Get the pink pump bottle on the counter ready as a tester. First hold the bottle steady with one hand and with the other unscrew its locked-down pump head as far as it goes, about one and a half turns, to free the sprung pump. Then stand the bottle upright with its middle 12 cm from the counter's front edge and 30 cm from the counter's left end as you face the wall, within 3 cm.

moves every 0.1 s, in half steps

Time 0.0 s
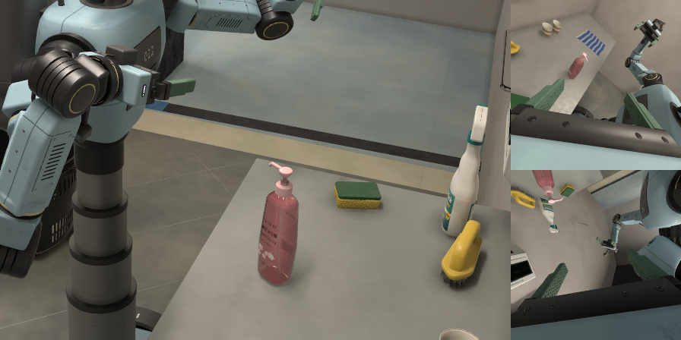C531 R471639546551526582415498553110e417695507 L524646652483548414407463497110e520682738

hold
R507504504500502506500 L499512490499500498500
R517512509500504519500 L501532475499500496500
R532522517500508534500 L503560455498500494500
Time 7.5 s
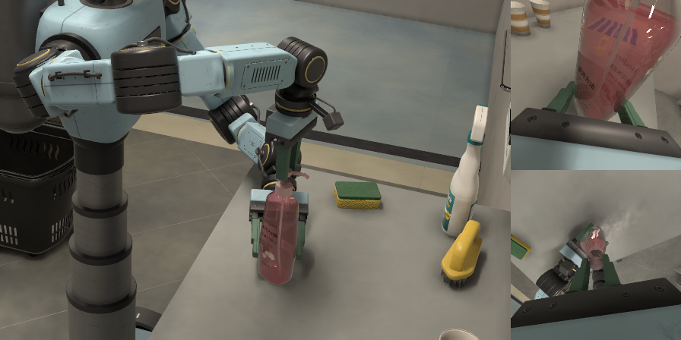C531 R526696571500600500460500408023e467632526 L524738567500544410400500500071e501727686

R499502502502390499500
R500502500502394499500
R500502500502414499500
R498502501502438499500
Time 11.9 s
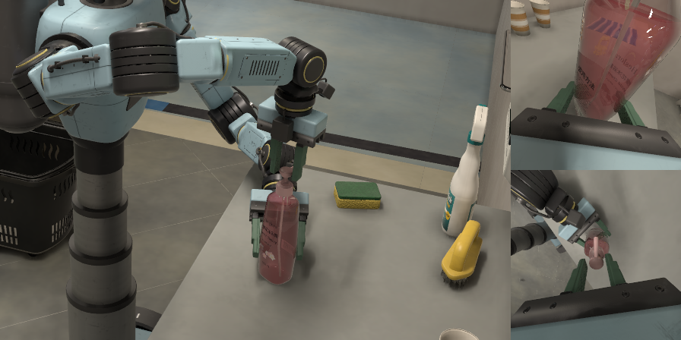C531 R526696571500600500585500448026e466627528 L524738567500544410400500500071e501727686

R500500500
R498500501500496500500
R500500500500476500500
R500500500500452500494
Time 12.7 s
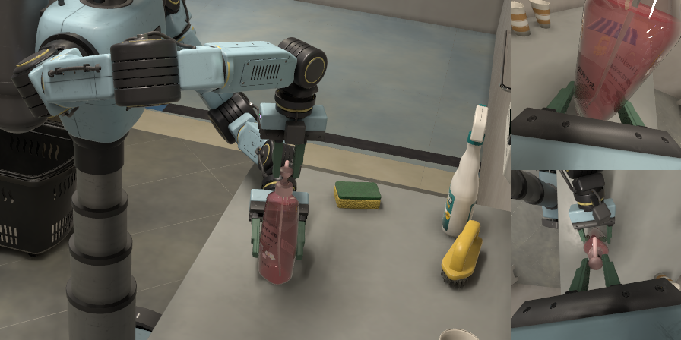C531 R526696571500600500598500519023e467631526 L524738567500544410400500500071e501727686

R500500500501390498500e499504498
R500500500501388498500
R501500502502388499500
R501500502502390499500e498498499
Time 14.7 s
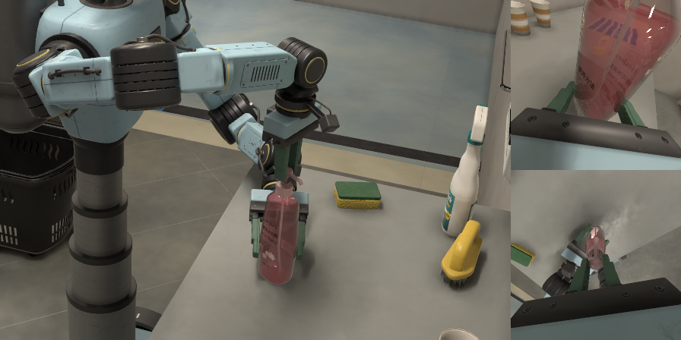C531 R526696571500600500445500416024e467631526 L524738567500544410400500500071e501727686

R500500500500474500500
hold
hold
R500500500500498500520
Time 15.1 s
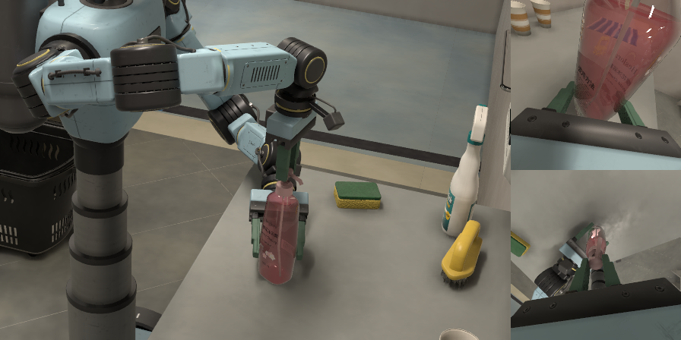C531 R526696571500600500454500411023e467632526 L524738567500544410400500500071e501728686

hold
hold
hold
hold
hold
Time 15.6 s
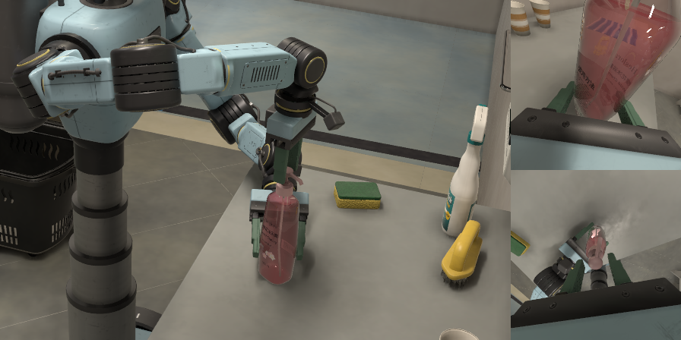C531 R526696571500600500455500411043e467632526 L524738567500544410400500500071e501727686

R499484498
R499464498499500498500
R499444498498500494500
R498436501499500490513 L501498502
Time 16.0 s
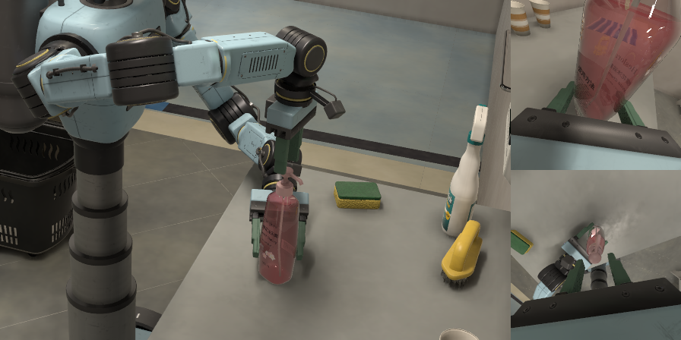C531 R526689571502600500455500411043e465629526 L524738567500544410400500500071e501727686

R494438502499500482500 L500488515
R492446500496500474528e461482483 L500476534
R490454501498500471500 L498470563
R488458502498500471524 L499476586
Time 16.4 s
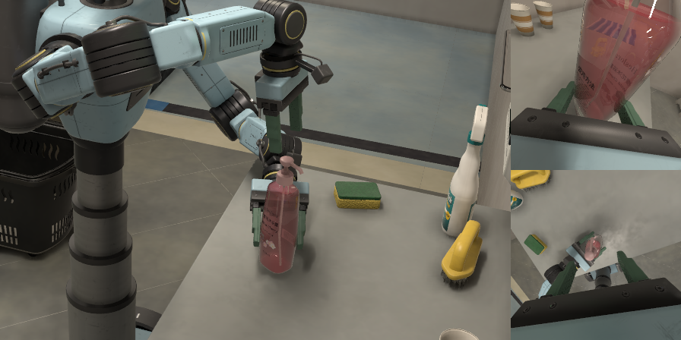C531 R524677571519598498456507411075e457624523 L524735574500544410400500500071e502728693

R484462503498500471500 L498490597
R480468504498500471521 L499498594
R475474501498500471500 L499506580
R473478502498500471500 L500508561
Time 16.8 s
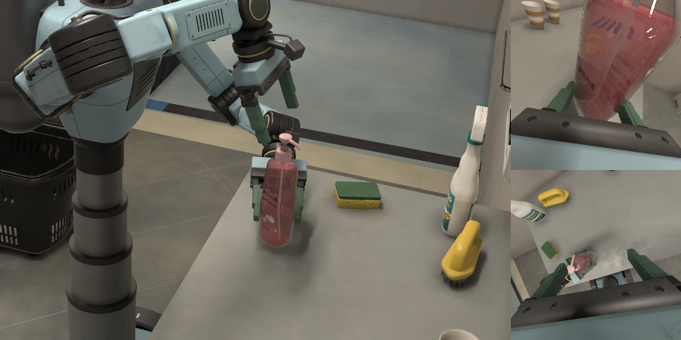C531 R520670571539592496458514410110e447622519 L525735594500544410400500500071e500728711

R471486502498500473500 L498512542
R470492503497500478500 L501514529
R473496502499500482500 L503510516
R482498501498500488500 L500506506
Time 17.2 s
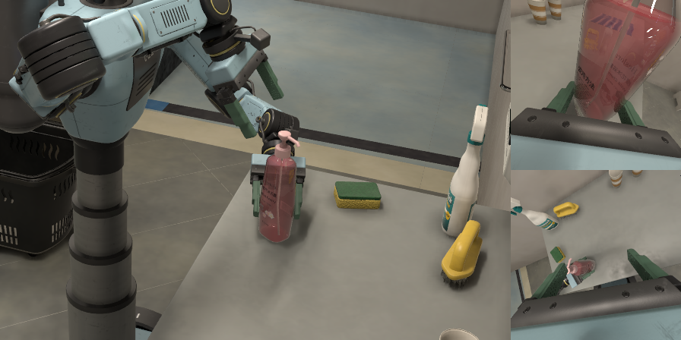C531 R514667572555583495461520410110e439623516 L525738601500544410400500500071e498727718

R489500499
R496500501499500498500 L500500500
hold
R500500500
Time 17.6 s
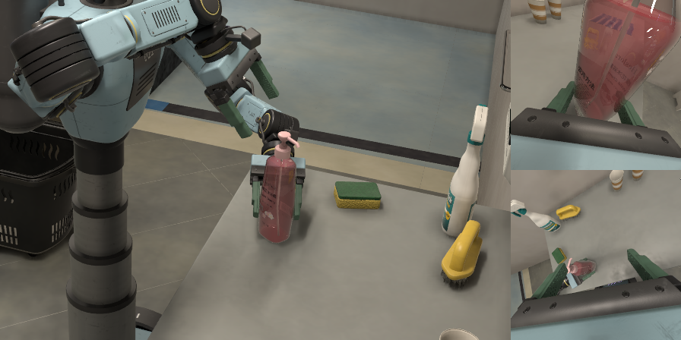C531 R513667572557582494462520410110e437623515 L524738601500544410400500500071e498727718

L500502500500500500524
hold
hold
hold
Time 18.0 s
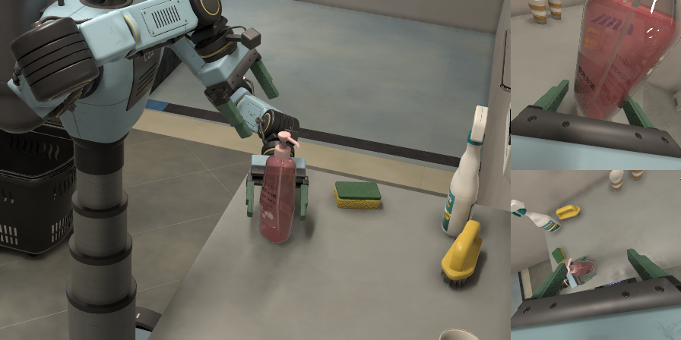C531 R513667572557582494462520410110e437623515 L525738601500544410400500500095e498727718

L499502504500500500515
L500498519
L501492537
L500486561
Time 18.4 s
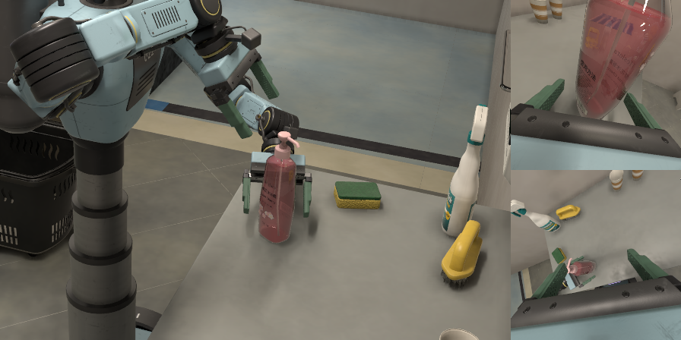C531 R513667572557582494462520410110e437623515 L525738605500544410400500500110e497726722

L498478576
L500470582
L499464580
L498458576
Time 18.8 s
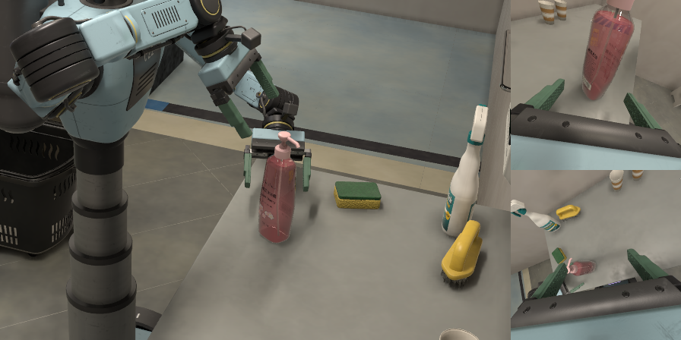C531 R513667572557582494462520410110e437623515 L525731622500544410400500500110e495719738

L499452571
L499450565
L500450556
L500460540
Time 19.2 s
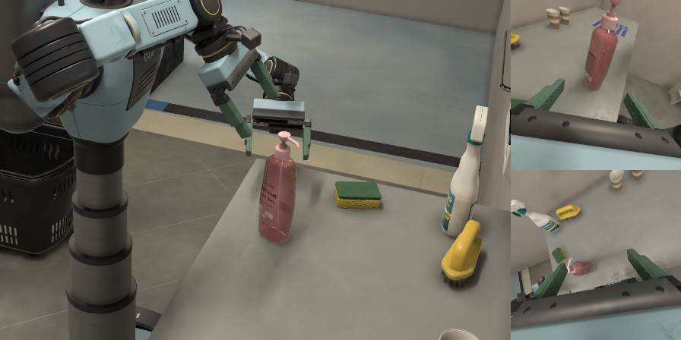C531 R513667572557582494462520410110e437623515 L524722635500544410400500500110e492708752

L499472525
L500486513
hold
hold
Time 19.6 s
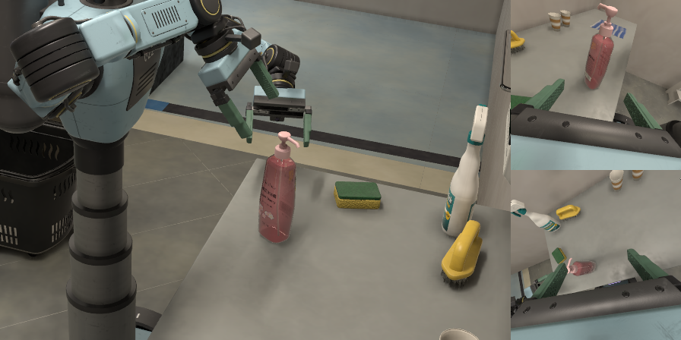C531 R513667572557582494462520410110e437623515 L524717640500544410400500500110e491704755

hold
hold
hold
hold
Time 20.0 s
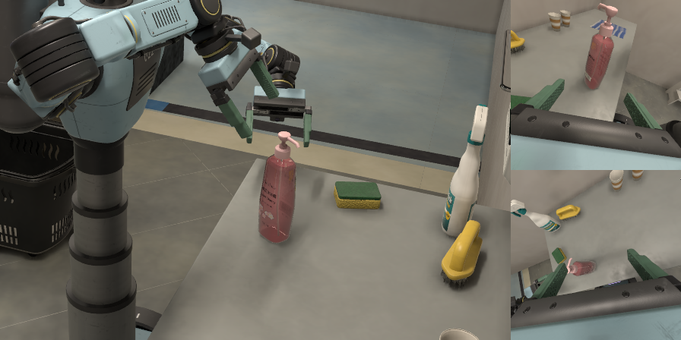C531 R513667572557582494462520410110e437623515 L524717640500544410400500500110e491704755

hold
hold
hold
hold
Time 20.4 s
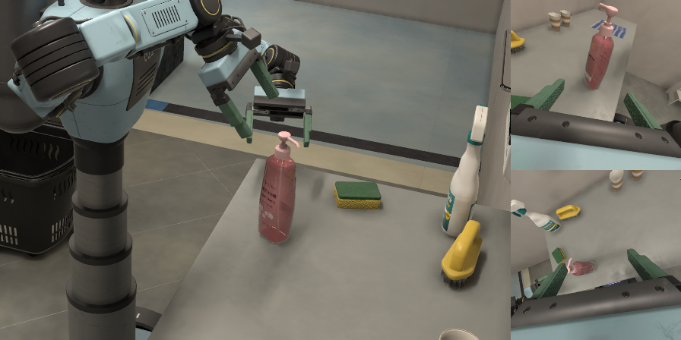C531 R513667572557582494462520410110e437623515 L524717640500544410400500500110e491704755

done
